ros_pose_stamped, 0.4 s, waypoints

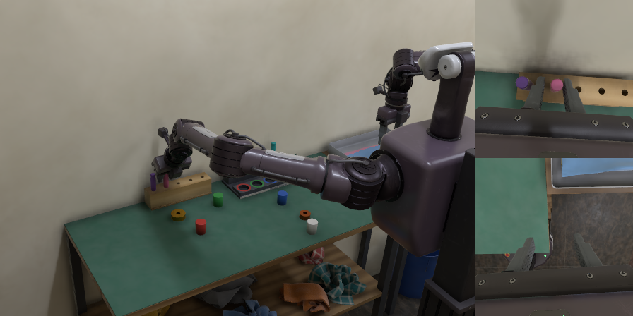R 469 -249 192, 0 0 -100, 12 -99 0, 60. L 702 458 95, 57 2 -82, 4 -100 0, 28. Base. Camera -765 1017 1038, 76 -43 -49, -47 -88 4
right_pose: {position: {x: 0.4694, y: -0.2487, z: 0.1918}, orientation: {x: 0.998, y: 0.062, z: 0.001, w: 0.002}}
right_gripper: {position: 0.0596}
left_pose: {position: {x: 0.7021, y: 0.4578, z: 0.0949}, orientation: {x: -0.954, y: -0.021, z: -0.299, w: 0.006}}
left_gripper: {position: 0.0278}
base: {forward: 0.0000, left: 0.0000, turn_left: 0.000}

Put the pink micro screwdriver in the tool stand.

right_pose: {position: {x: 0.4695, y: -0.2486, z: 0.1917}, orientation: {x: 0.998, y: 0.062, z: 0.001, w: 0.002}}
left_pose: {position: {x: 0.7094, y: 0.4584, z: 0.0851}, orientation: {x: -0.954, y: -0.022, z: -0.300, w: 0.006}}
